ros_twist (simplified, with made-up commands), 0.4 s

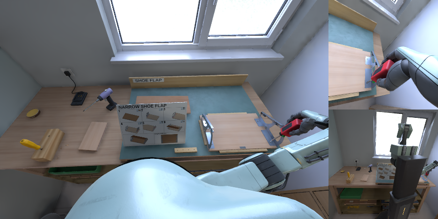R 168 -753 235, 0 1 -100, 68 -73 -1, 35, tips 18 29 148, 30 84 150, 7 84 150, -13 51 67. Base. Head -20 52. Camera 100 -26 799, 57 -20 -79, -34 -94 0

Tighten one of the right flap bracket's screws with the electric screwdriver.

twist: {linear: {x: -0.002, y: 0.000, z: -0.006}, angular: {x: 0.00, y: 0.00, z: 0.00}}
gripper: {position: 0.021}
thumb: {thumb_x: 0.000, thumb_y: 0.000, thumb_z: 0.000}
index: {index_x: 0.000, index_y: 0.000, index_z: 0.000}
middle: {middle_x: 0.000, middle_y: 0.000, middle_z: 0.000}
ring: {ring_x: 0.000, ring_y: 0.000, ring_z: 0.000}
cmd_vel: {linear: {x: 0.000, y: 0.000}, angular: {z: 0.000}}
head: {pan: 0.00, tilt: 0.00}
